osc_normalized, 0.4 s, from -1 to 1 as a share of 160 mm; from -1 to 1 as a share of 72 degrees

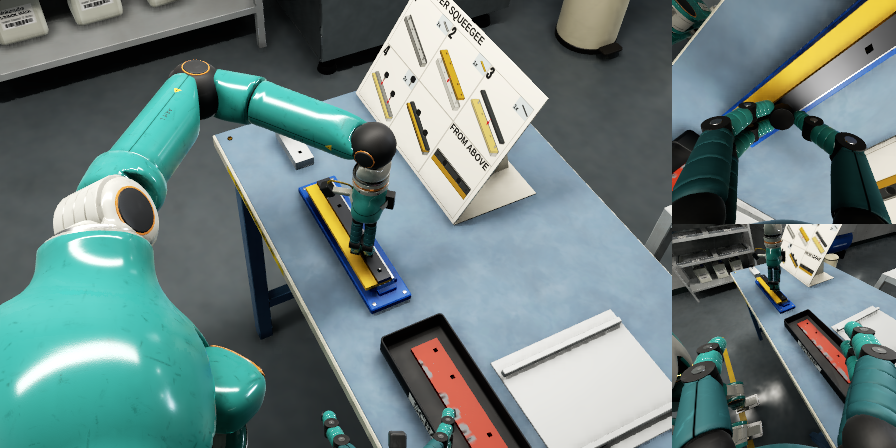R 335 -46 242, 24 86 -45, 96 -26 2, 126, tips 0 -75 146, 12 74 147, -12 74 147. L 419 372 71, 0 1 -100, 47 88 1, 19, tips 0 18 145, 12 -19 147, -12 -18 146. Base. Camera 178 -421 1120, 14 62 -77, 98 -22 1

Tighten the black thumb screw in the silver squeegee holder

[0.000, 0.000, 0.000, 0.000, 0.000, 0.000, -1.00, 0.000, 0.000, 0.000, 0.000, 0.000, 0.000, 0.000, 0.000, 0.000, 0.002, -0.004, 0.000, 0.000, 0.003, -0.696, 0.94, 0.000, -0.007, 0.000, 0.000, 0.007, 0.000, 0.000, 0.006, 0.002, 0.000, 0.000, 0.000]
